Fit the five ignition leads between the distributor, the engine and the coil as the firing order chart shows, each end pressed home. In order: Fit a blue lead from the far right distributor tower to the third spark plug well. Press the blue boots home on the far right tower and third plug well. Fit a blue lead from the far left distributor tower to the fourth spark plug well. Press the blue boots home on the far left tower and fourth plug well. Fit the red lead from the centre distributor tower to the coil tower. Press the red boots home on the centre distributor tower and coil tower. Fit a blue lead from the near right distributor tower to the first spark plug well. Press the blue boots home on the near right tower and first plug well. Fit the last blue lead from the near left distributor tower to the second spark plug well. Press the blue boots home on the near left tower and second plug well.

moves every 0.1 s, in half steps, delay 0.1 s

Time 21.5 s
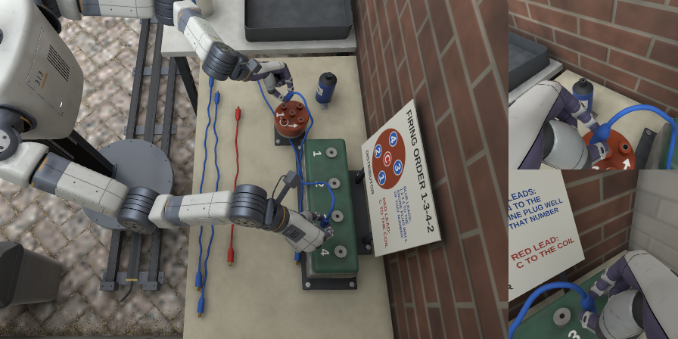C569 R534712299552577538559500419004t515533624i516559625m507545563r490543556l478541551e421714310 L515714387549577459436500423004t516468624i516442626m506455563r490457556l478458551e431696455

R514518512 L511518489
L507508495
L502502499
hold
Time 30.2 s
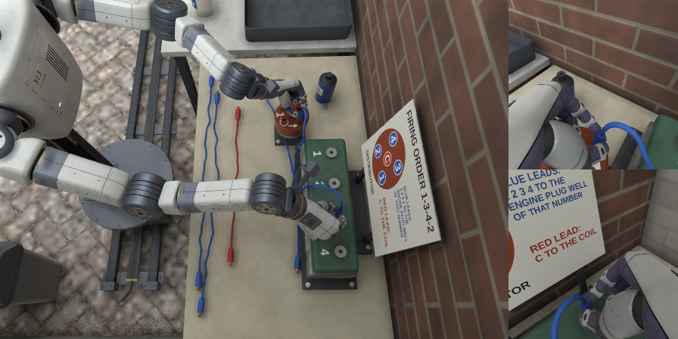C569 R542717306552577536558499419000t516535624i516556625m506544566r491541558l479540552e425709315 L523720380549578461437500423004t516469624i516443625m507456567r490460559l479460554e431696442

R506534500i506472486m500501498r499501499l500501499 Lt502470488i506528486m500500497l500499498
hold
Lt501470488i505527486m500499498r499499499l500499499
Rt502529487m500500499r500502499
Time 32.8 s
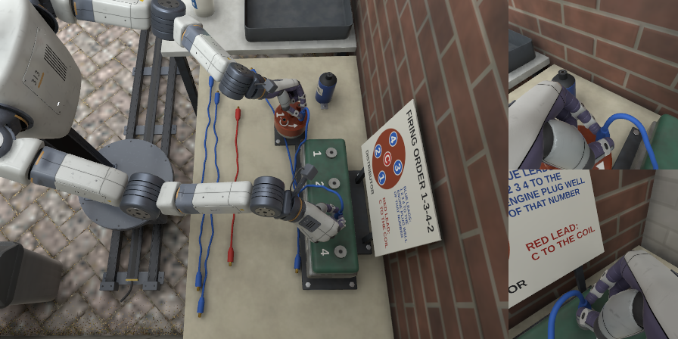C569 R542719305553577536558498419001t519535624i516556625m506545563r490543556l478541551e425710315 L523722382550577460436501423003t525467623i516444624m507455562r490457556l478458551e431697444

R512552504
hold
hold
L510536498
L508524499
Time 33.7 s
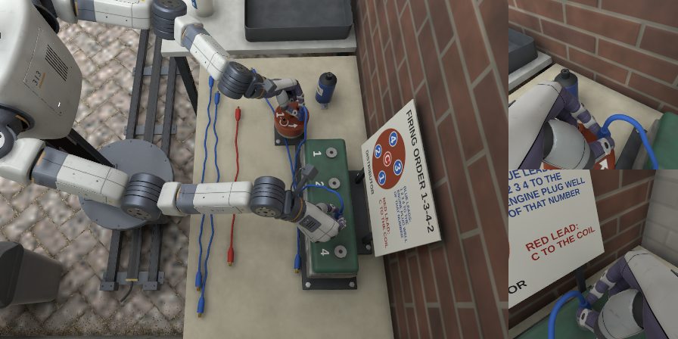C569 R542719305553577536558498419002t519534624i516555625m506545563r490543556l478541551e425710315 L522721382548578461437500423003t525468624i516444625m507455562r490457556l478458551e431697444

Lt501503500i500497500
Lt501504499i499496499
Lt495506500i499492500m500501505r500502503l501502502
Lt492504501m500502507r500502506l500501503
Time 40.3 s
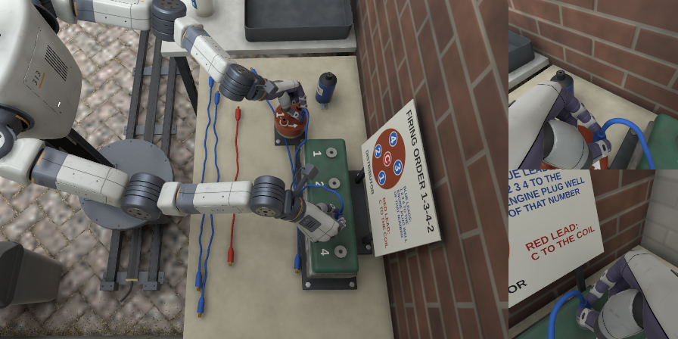C569 R542719305552577536558499419001t519535624i517556625m506545563r490543556l478541551e425710315 L523720380549578460436501423003t520468624i516443625m506455563r490457556l478458551e431696442

R503512503t500507498i501493498e500498494 L508520499t499492498i501507498
R503512503t500499500i500501500 Lt500501500i500499500
R502516504t500496500i500502500 L506528500t500503500i500497500
R502520506t500495500i499504500 L506532500t499504500i499496500
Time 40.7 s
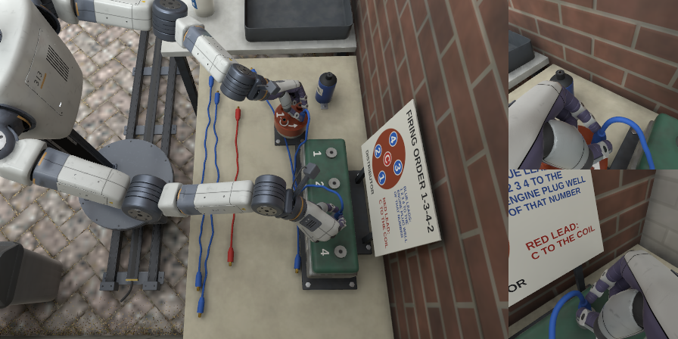C569 R542719305551578536558500418004t519533624i516559625m506545563r490543556l478541551e425709314 L524723380548579461436500423007t520470625i516441625m506455563r490457556l478458551e431696442

Rt498494500i499506499m500499505r500498504l500499502 L504518500t497504500i499494500m500502503r500502504l501502502
Rt496495500i499506499m500499504r500499503l500498505 Lt496502500m500501507l500501503
R498500501t497499500m500499508r500498507l500499504 Lt497500500m500501505r500502507l501502506
Rt497505501i500498501m500500508r500499507l501499506 Lt497493500i500505500m500500508r500501508l500502507
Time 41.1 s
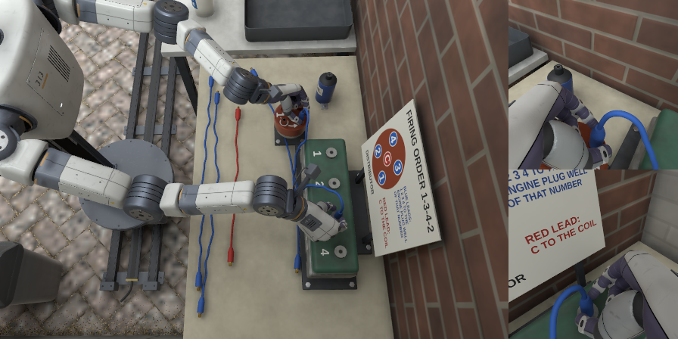C569 R542721306550579536558500419013t516527624i515566625m506544568r490541560l478540555e425710314 L524725380548579461437500423012t516473625i515435626m506457568r490459560l478460554e431697442

Rt499505500i500498501m500500507r500499506 L500502500i501505500r500501506
R502502499t499505500i500496500 Lt499498500i501506500l500500503
Rt500506500i501494500 Lt500500499i501506500
hold
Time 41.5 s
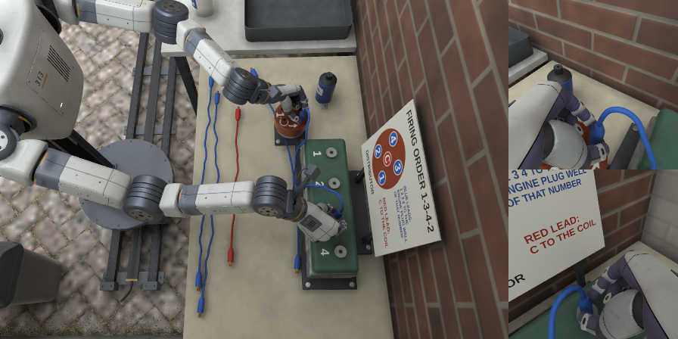C569 R542721305550579536558500419006t515532625i515562625m507544574r490540566l479539559e425710314 L524725380548579461437500423006t515470625i516441626m506457574r490460566l478461560e431697442

Rt500499500i500497500 Lt500496499i500502499
Rt501510496i501490496m500500499r500500499l500500499 Lt500486497i501508497m500500499r500500499l500500499
Rt503521492i504480492m500500497r500500497l500500498 Lt502477493i503517493m500500497r500500497l501500497
Rt504529487i505474487l501500497 Lt502472490i504524489
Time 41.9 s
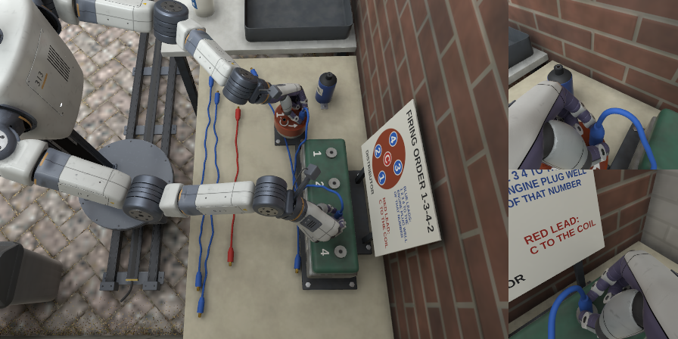C569 R542722305550579536558500419003t515534624i516560625m507544573r490540565l479539558e425710314 L524725380548579461437500423003t516468625i516443625m506457573r490460565l479461559e431697442

R499498503t504528488i505475488m500500497r500500497 L501500502t502473489i504525488m500500497r500500497l501499497
R501494502i504474488m500500497r500500497l501501497 L501496502t502473489i504525488m500500497r500500497l501500497
R499492503m500500497 L499494503t502472488i503526486m500500497
R498490501m500500497r500500497l500500498 L499494503i504527487m500500497r500500497l500500498
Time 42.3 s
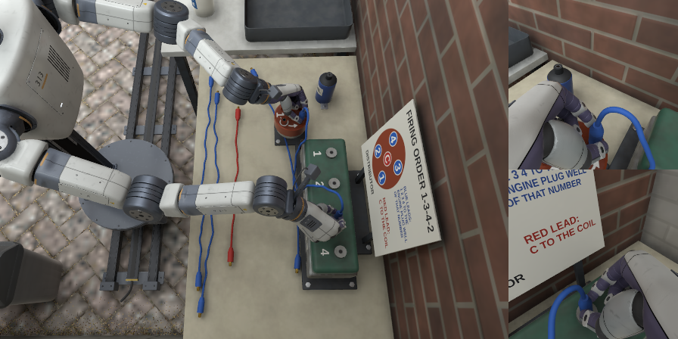C569 R542721305550579536558501419002t514535624i516560625m507544569r490540561l479540555e425710314 L524724380547579461437500423002t515467624i516443625m507457569r490460561l479461555e431697442

Rm500500497r500500497l500500498 L499494503t504472488m500500497r500500497l500500498
Li505526487m500500497l500500498
Rm500500497r500501497l500501498
Lm500500497r500499498l500499498
Rm500500497
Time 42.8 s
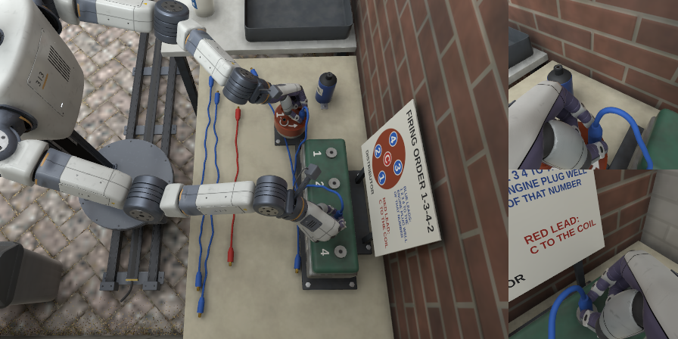C569 R542721305550579536558501419002t514535624i516559625m507544565r490541557l479541552e425710314 L524724380547579461437500423002t515467624i516443625m507456565r491460558l479460552e431697442

R498494501 L499498503
R498500501m500501498r499501499l500501499 L498500501m500499499r499499499l500499499
R500502500t502514495i502487495m500501500r500501500 L497502499t502485496i503514495r500499500
Rt499500500i500500501m500500501r500499500l500500501 Lt499500500i500501500m500500501r500500501l500500501
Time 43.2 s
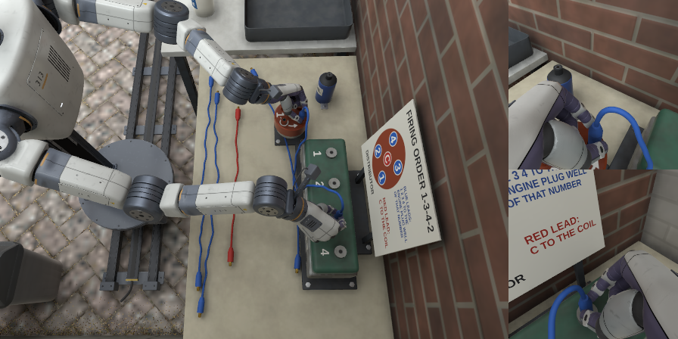C569 R542721305550579536558500419003t514535624i516560625m507545563r490542556l478541551e425710314 L524724380548579461437500423003t515467624i516443625m507456563r490459556l478459551e431697441

Rt500498500i500502500r500499500l500499501 Lt500502500i500498500m500501501r500501501l500501501
Rt500496500i500504500 L500502500t500504500i499496500
Rt501492500i500507499m500500502r500500502l500500501 Lt500506499i499492499m500500502r500500502l500500501
Rt501492500i499508500m500501504r500499506l501499504 Lt500506499i499491499m500500504r500500502l501502503
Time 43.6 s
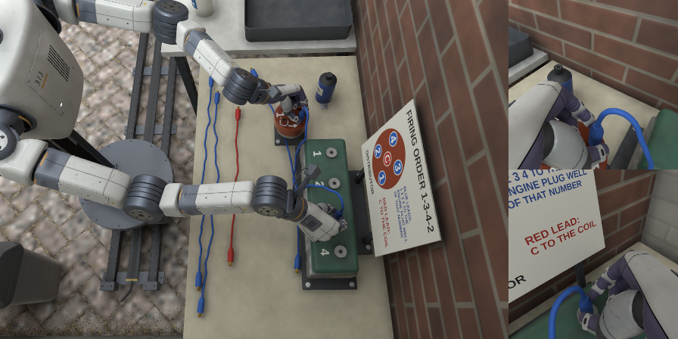C569 R543721305550578536558500419010t514530624i516564625m507544565r490541557l478541552e425710314 L524725380548579461437500423009t515472624i516438625m507456564r490460558l478460552e431697441

Rt501495500i499504500m499500505l501499503 Lt500502500i499494500r500499505l501501505
Ri500501500m499500504r500500503l501498503 Li499498500m500502504r500500504
Rr500500502l501499503 L500498500m499500506l500500503
Rm500499504r500500502 L500494500t500499500i500501500r500500502
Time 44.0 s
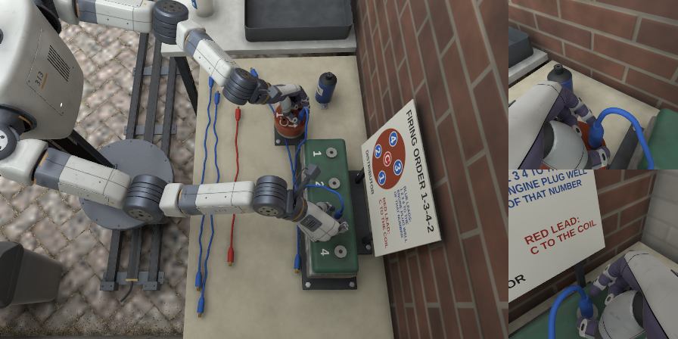C569 R542721305550579536558500419017t515525624i515569625m506544570r490540562l479539556e425710314 L524725380548579461437500423014t515474624i515432625m507458570r490459563l479461557e431697441

Rm500499504l500500502 L498488501r500500502l500500502
Rr500500502l500500502 L496480502t500499500m500499502
Rm500500502 L496476502r500500502l500500502e503484507
Rr500500502 L497474503
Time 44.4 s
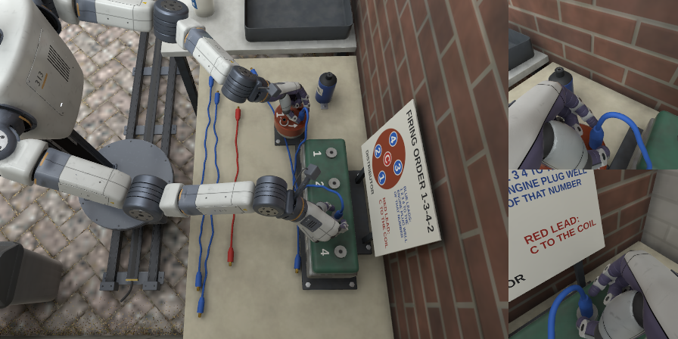C569 R542722305550579536558500419016t515525624i515569625m506543573r490540565l479539559e425710314 L524721380548579461437500423014t515473624i515433625m506457573r490459565l478461559e431695442

L498480501
L498490501
hold
hold
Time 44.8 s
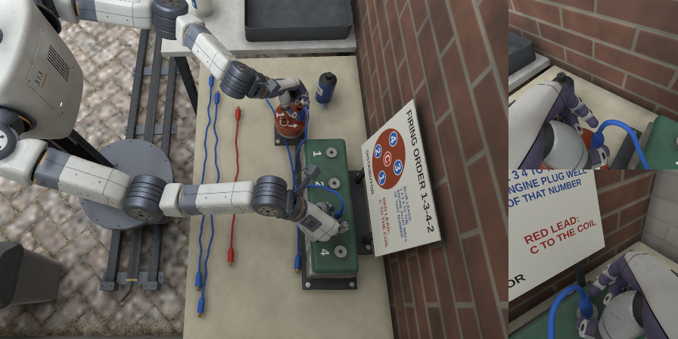C569 R542722305550579536558500419016t515525624i515569625m506543574r490540566l479539559e425710314 L523718380548579461437500423013t515473624i515433625m506456574r490459566l478461560e432694443

hold
L500500500
hold
L498498501
L496494500
L494492500
L494494500
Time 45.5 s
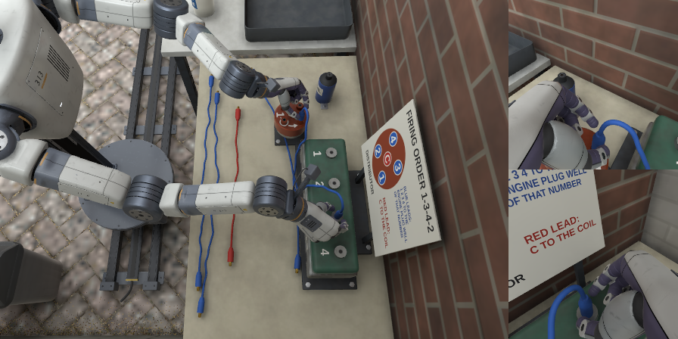C569 R542722305550579536558500419016t515525624i515569625m506543574r490540566l479539559e425710314 L523717380548579461437500423013t515473624i515433625m506456574r490459566l478461560e432694443

hold
hold
hold
L507502501
L512504504t500495500i500505500
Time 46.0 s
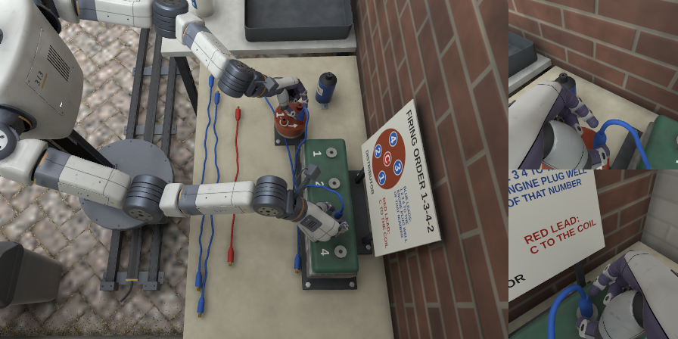C569 R542722305550579536558500419016t515525624i515569625m506543574r490540566l479539559e425710314 L523717380548579461437500423013t515473624i515433625m506456574r490459566l478461560e432694443

L512504502
L504502500i500505500
Lt500501500i500505500
Li501505500
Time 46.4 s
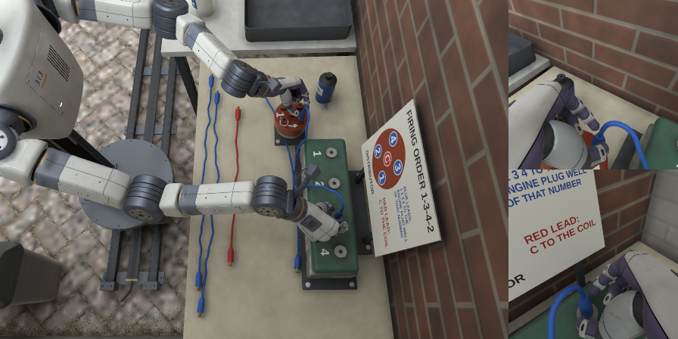C569 R542722305550579536558500419016t515525624i515569625m506543574r490540566l479539559e425710314 L524718381548579461437500423007t515469624i515438625m506456574r490459566l478461560e432694443

Li501505500
Li501505500
Li500505500
Li500505500
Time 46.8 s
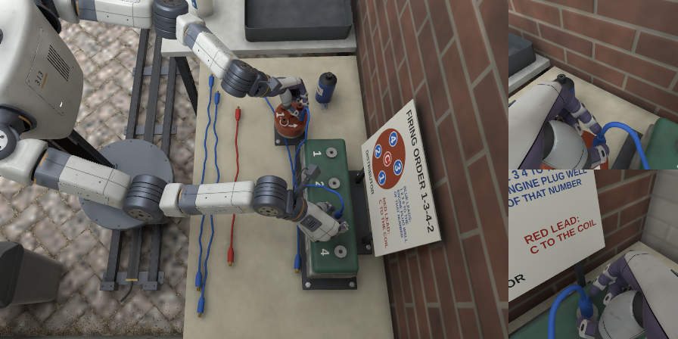C569 R542722305550579536558500419016t515525624i515569625m506543574r490540566l479539559e425710314 L524718381548579461437500423006t515471624i516444626m506456574r490459566l478461560e432694443

Lt500494499i500505498
Lt501484496i502513494m500500498r500500498l501499498
Lt502480494i503516493m500500497r500500497
Lm500500497l501500497
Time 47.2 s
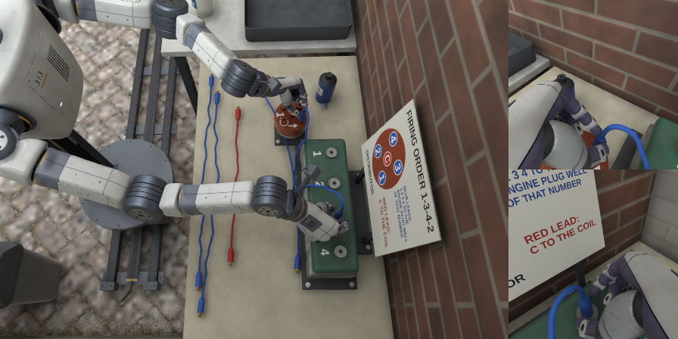C569 R542722305550579536558500419016t515525624i515569625m506543574r490540566l479539559e425710314 L524718381548579461437500423003t515469624i516447625m506456572r490459564l479460558e432694443

L498502501t502481494i503517493m500500497r500500497l501500497
L498506501m500500497r499500497
L498512501m500500497l500500498
L499516498t502479493i504519492m500500497r500500497l500500498
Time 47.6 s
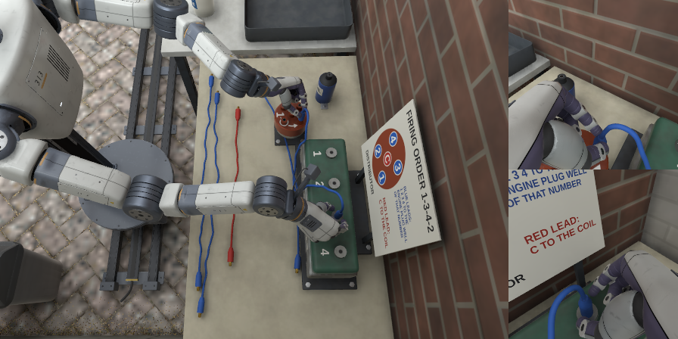C569 R542721305550579536558500419016t515525624i515569625m506543574r490540566l479539559e425710314 L524718381548578461437500423002t516469624i517447625m506456569r490459561l479460555e432694443

L499520498t502476491i504521489m500500497l500500498
L500524500t502473490i505524488m500500497r500499497l500499498
L502524499t503470488i506526486m500500497l500499498
Lt503468487i506527486m500500497l500499498
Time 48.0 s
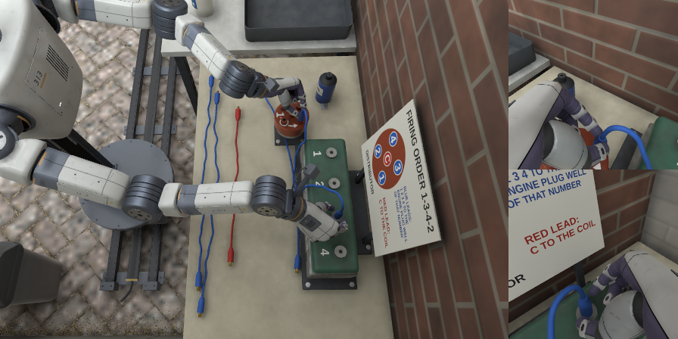C569 R542721305550578536558500419016t515525624i515569625m506543574r490540566l479539559e425710314 L523718381549578460437501423002t516469624i517448625m506456565r490459558l478460553e432695443

Lm500499498r500499499
Lr500499499l500499499
hold
L503524501
L503524503
L506528504
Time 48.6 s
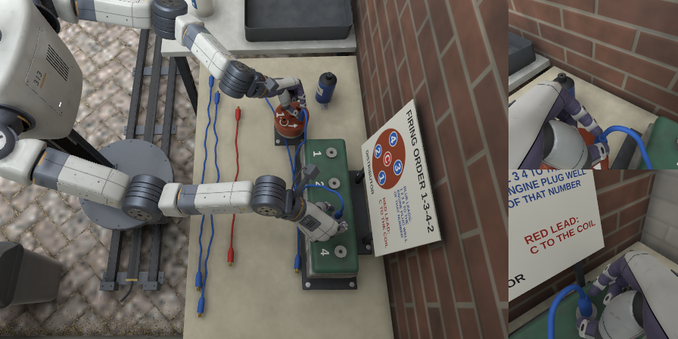C569 R542721305550578536558500419016t515525624i515569625m506543574r490540566l479539559e425710314 L523718381549578460436500423003t516470625i517448625m506455563r490458556l478458551e432695443

L506534504
L505540502
L503544503
L505544502
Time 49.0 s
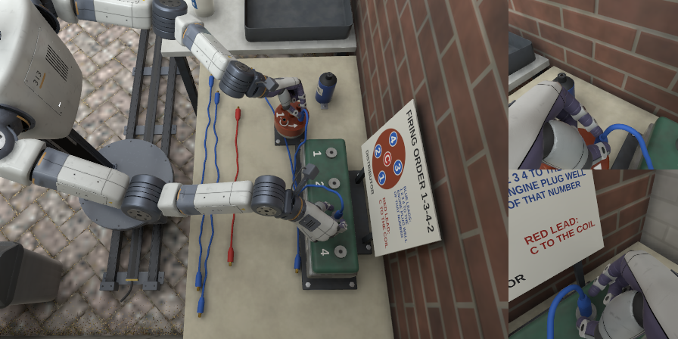C569 R542721305551578536558500419016t515525624i515569625m506543574r490540566l479539559e425710314 L523719381549577460436501423003t518470625i517448625m506455563r490458556l478458551e431696444

hold
hold
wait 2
L504544500
L504546500
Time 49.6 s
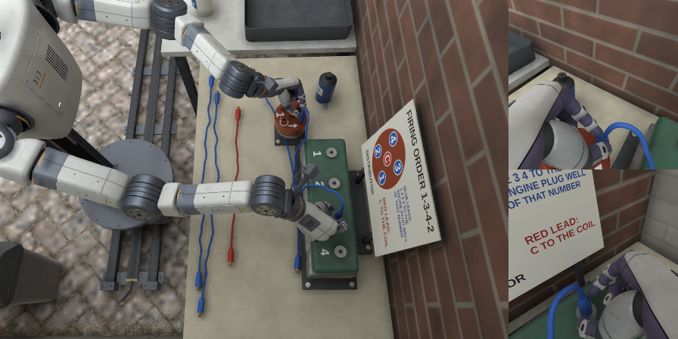C569 R541721305551578536558500419016t515525624i515569625m506543574r490540566l479539559e425710314 L523719381550577460436501423003t519470625i517449625m506455563r490458556l478458551e431696444

L504550500
L505554502
L506548500
L506550498
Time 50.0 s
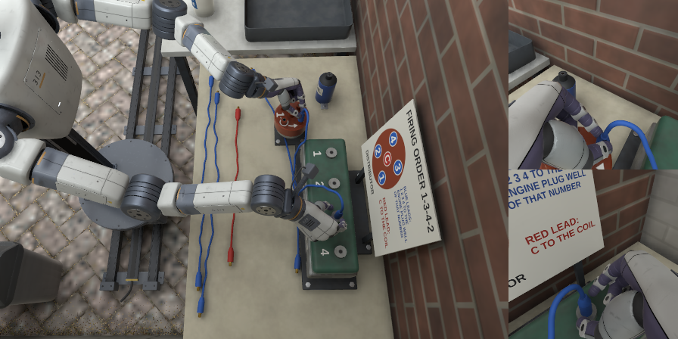C569 R541720306551578536558500419016t515525624i515569625m506543574r490540566l479539559e425710314 L523720382550577460436501423003t520470625i517448625m506455563r490458556l478458551e431697445

hold
hold
L507540497t498469487r499499499
L505530496
L504522494t498470488i505525486
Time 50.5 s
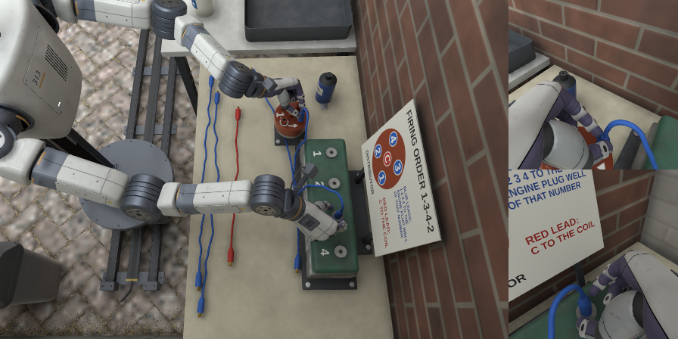C569 R541721305551578536558500419016t515525624i515569625m506543574r490540566l479539559e425710314 L523720382549577460436501423003t520469624i517448625m506455563r490457556l478458551e431697445

L504514494t499477492i504519490e502492495
L502512495t499492498i501507497
L502512495t501502500i500499500
L503518492t501504500i500498500
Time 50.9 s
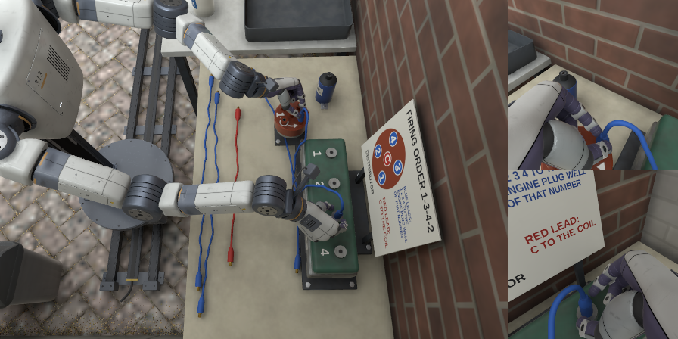C569 R542721305550579536558500419016t515525624i515569625m506543574r490540566l479539559e425710314 L523720382548578461437500423004t520470625i516446625m506455563r489457556l478458551e432696445

L502524490t501505500i500496500
L502520490t497506500i499490500m500502503r500502504l501502503
Lt495503500i498489499m500501503r500501504l500501503
Lt495498500i498490499m500501507r501502507l501502506
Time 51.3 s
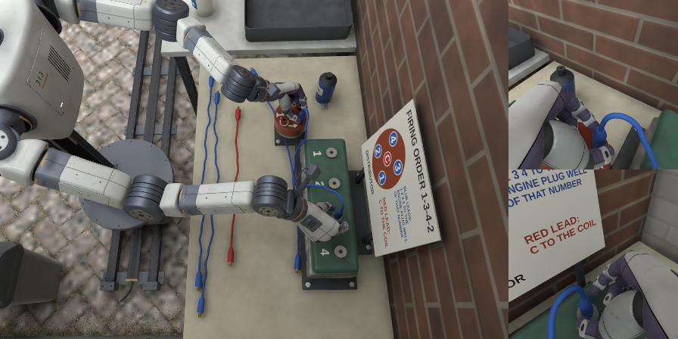C569 R542722305550579536558500419016t515525624i515569625m506543574r490540566l479539559e425710314 L523724380548579461437500423015t518476625i516436625m506456565r490459559l478460553e431696443

Lt497496500i499497500m500500505l500500504
Lt498493500i500502501m500500508r500501506l501501505
R500502500 Lt499493500i500503501m500500505
Li501505500
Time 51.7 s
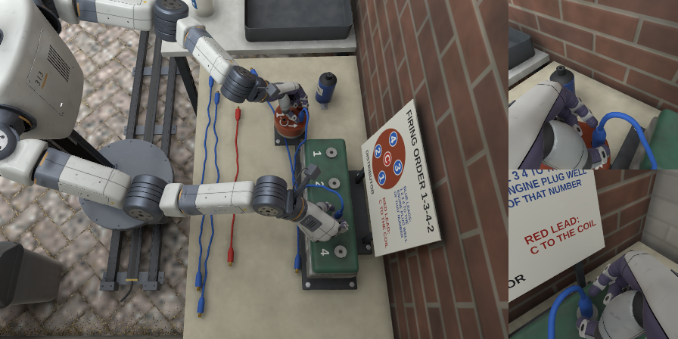C569 R542721305550579536558500419016t515525624i515569625m506543574r490540566l479539559e425710314 L523723380548579461437500423010t515470625i515434626m506457573r490460565l479461559e431696443

Lt500499500i501506500
Li501506500
Li500506500
Li500506500
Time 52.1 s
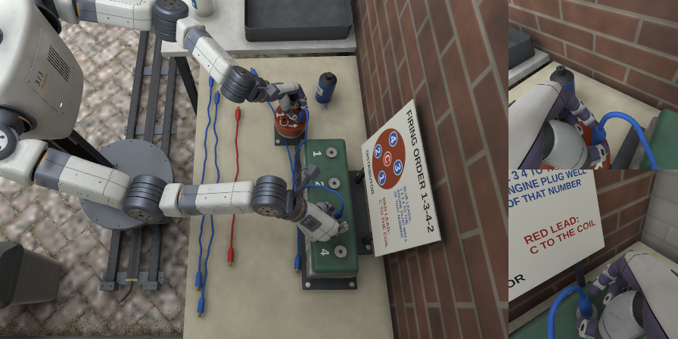C569 R542721305550579536558500419016t515525624i515569625m506543574r490540566l479539559e425710314 L523723380548579461437500423007t515470625i516440626m506457574r490460566l479461560e431696443

Lt501492498i501506498
Lt502481494i503515494m500500498r500500498l500500498
Lt503471489i505524488m500500497r500500497
Lt503470488i505526487m500500497l501500497
L500498500m500500497r500500497
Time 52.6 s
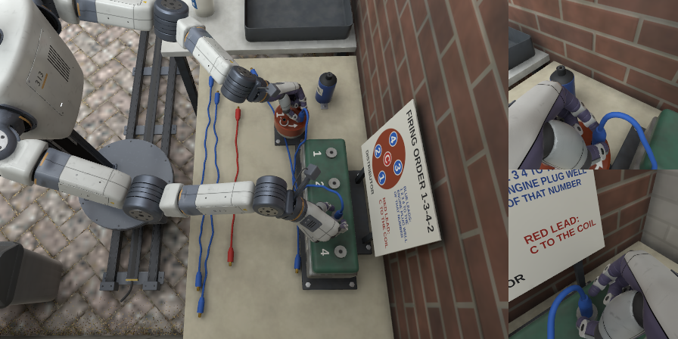C569 R542722305550579536558500419016t515525624i515569625m506543574r490540566l479539559e425710314 L523724380548579461437500423004t515468624i516442625m506456572r490460564l479461558e431696443

L500496500m500500497r500500497l501499497
L500494500m500500497
Lm500500497r500500497l500500498
L500494500m500500497l500500498
Lm500500497r500499497l500500498
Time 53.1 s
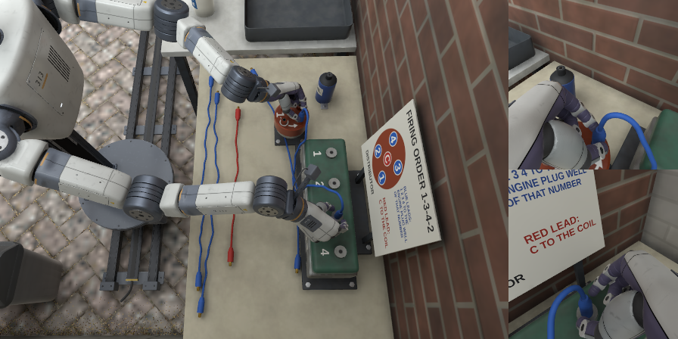C569 R542722305550579536558500419016t515525624i515569625m506543574r490540566l479539559e425710314 L523723380547579461437500423004t515468624i516442625m507456568r490460560l479460554e431696443

hold
Lm500500497r500499498l500499498
L498494501t503477492i504520492m500500498
Lt501492498i501507498m500500501r500500501l500500501
R497498499 L497494503t500501500i499499500
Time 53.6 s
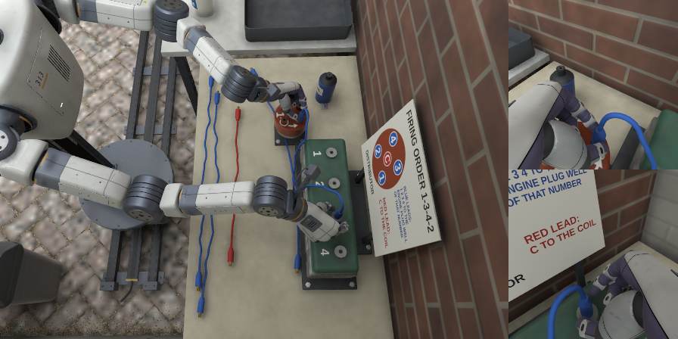C569 R542722305550579536558500419016t515525624i515569625m506543574r490540566l479539559e425710314 L523723380547579461437500423004t514468624i519442626m507456564r490459557l478459552e431696443

R497496497 L497492503t500503500i497497500
R494492496 L495490504t501505500i498495500
R485488491 L489492509t502506499i499492499m500501503r500500502l500500502
R475486482 L481490517t501503500i499494500m500500505r500501504l500500503
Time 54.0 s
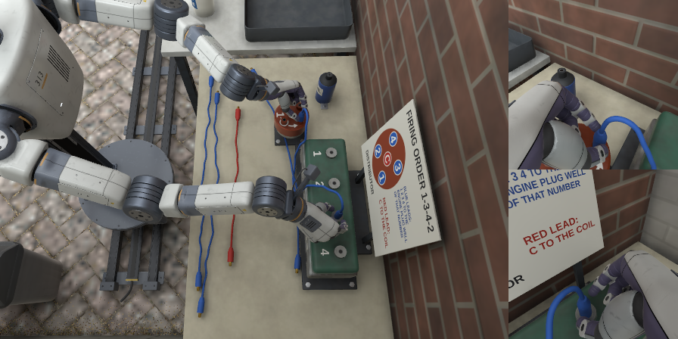C569 R542720305550579536558500419016t515525624i515569625m506543574r490540566l479539559e424711313 L523721381548579461437500423010t514472625i516438626m507456566r490459559l478460553e431696445

R464476470498498501500 L469482530r500501504l500500503
R455462460494494500500 L460470538501500502500t500499500m499500505r500500504l500500503
R455452460481484501500 L456456551508502508500r500499503
R460446462470474502500 L457444559516506513500m500500502r500500502e503464553
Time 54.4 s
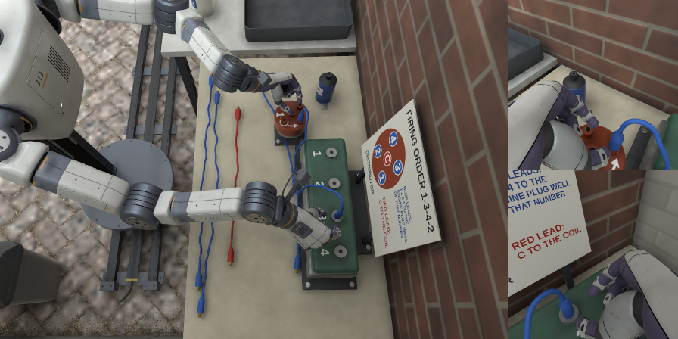C569 R534715298549580535560498420016t515525624i515569625m506543574r490540566l479539559e420714307 L516717387547579461437500423015t515474624i515432626m506457572r490460564l478460557e431696455

R469446467463468500500 L465440567526508520500m500499502r500500502l501500501e504448546
R475450471461468501500 L468446570532510526500e503444538
R473456472458466502500 L471458571536510528500m500500501e502448530
R468466474458466502500 L473470570536510528500t500501500i500499499l500501501e500454526
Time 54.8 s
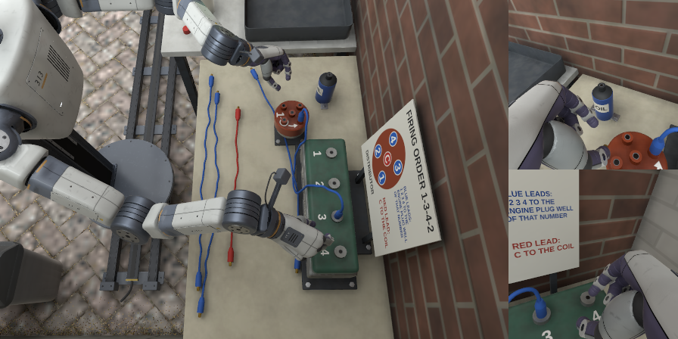C569 R527704291542588523576480438016t515525624i515569625m506543574r490540566l479539559e418711298 L508706402533591475432505427015t515474624i515432626m506456574r490460566l479460558e431686463

R461480475460466502500 L473484565536510528500
R460496478461466501500 L474492563535510527500i500499500
R461510479460466502500 L475502560535510527500
R463522483460466502500 L476510558533510527500t500501500
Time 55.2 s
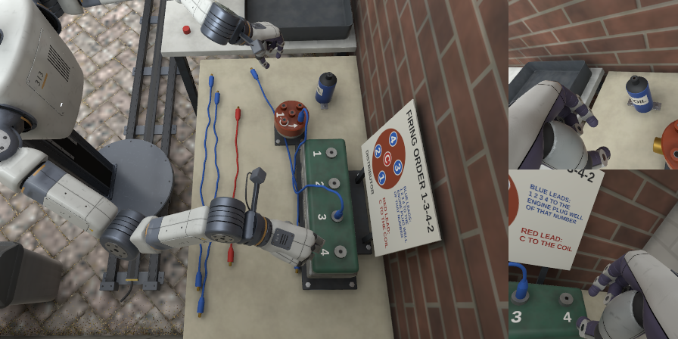C569 R519701286538592506588466466016t515525624i515569625m506543574r490540566l479539559e412713289 L502703416514599497426509434016t515475624i515431625m506457574r490460566l479461559e431680468

R469532487460466502500 L477520555536510528500
R474540489460466502500i499500500 L478530552535510527500
R480546493460466502500 L480542545535510527500e499488507
R485550495461466501500 L480548541533510527500e500480504
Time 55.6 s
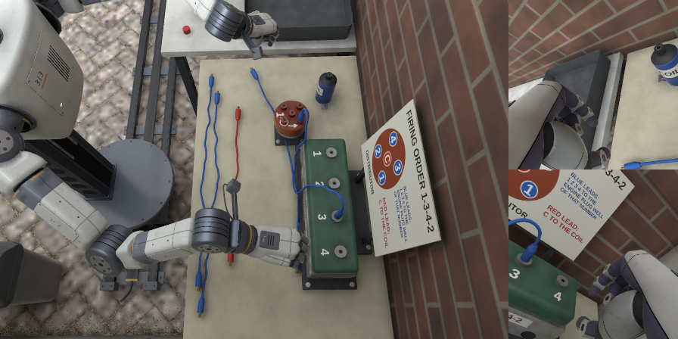C569 R513708283537592488593462499016t515525624i515569625m506543574r490540566l479539559e403716281 L496708428496598520419509441016t515476624i515431626m506457574r490460566l478461559e430678470

R490554496460466502500e478506483 L482556536535510527500e501472497
R492558497460466502500e465504473 L485564532535510527500e504474488
R494564500460466502500 L489574526535510527500e507490475
R497570497460466502500 L490582522535508527500e508512468
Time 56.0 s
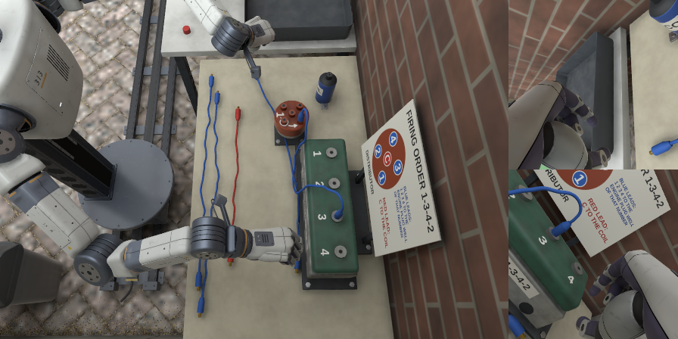C569 R511719281541586471589468532016t515525624i515569625m506543574r490540566l479539559e396718276 L492719436480587545414507449016t515476624i515431626m506457574r490460566l478461559e431673468

R502582499461468501500e485506491 L492590516535508527500e509532459
R506594500466470501500e481514495 L493600514532510526500e509548455
R513594499478482500500 L498596510526508520500e506550456
R516592498 L496586506519506514500
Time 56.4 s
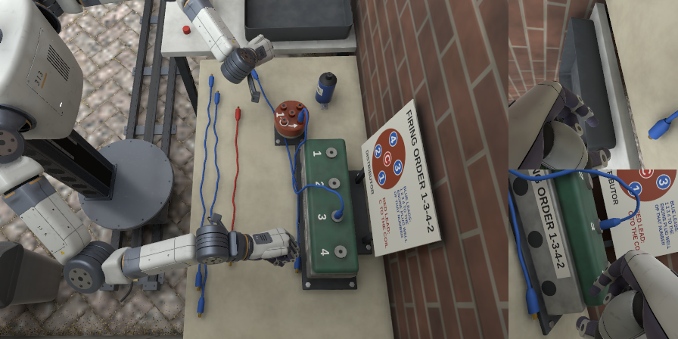C569 R512735281548578460580480557016t515525624i515569625m506543574r490540566l479539559e392721275 L490737440469570565410501456017t515476624i515431626m506457574r490460566l478461559e433682459

R518576501 L499566503
R515558500 L499550503
R512536502 L500532500
R507522501 L500522500
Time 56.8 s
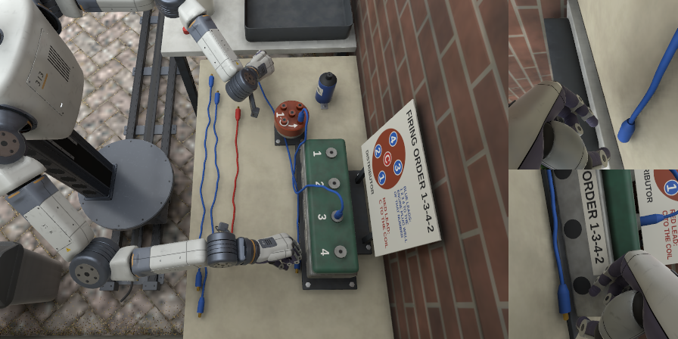C569 R515750280548577459579481558016t515525624i515569625m506543574r490540566l479539559e393724278 L490750441467564569410500457017t515476624i515431626m506457574r490460566l478461559e432688455

R504510500 L500510500500500500500
hold
hold
hold
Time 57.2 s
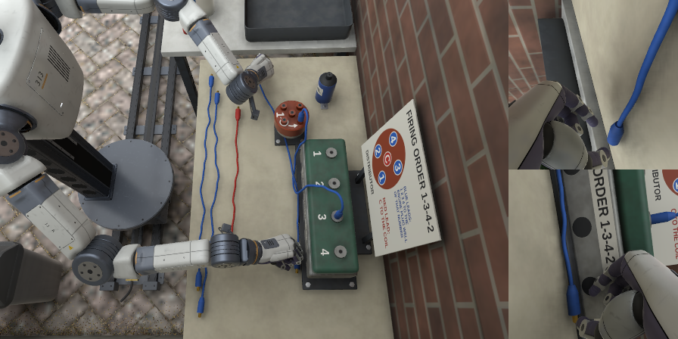C569 R516752281548577459579481558016t515525624i515569625m506543574r490540566l479539559e394724279 L490752441467564569410500457017t515476624i515431626m506457574r490460566l478461559e432689455

R503504501501502497500
R503508503500504496500
R503514503500506494500
R503516503500508494500
R503518503
